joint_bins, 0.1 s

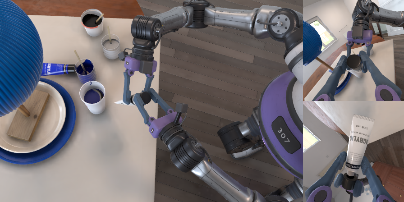R joints 42 50 -14 105 -93 77 124, 552 -276 230, 49 65 -58, -85 23 -47, 37. L joints 62 -8 -49 72 -96 41 -55, 531 -249 279, 11 -99 -10, -94 -8 -33, 32. Torso joints 130. Camera 715 160 1268, -18 -36 -92, -90 44 0

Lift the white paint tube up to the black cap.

128 128 128 128 128 128 128 86 128 128 128 127 128 128 127 57 128
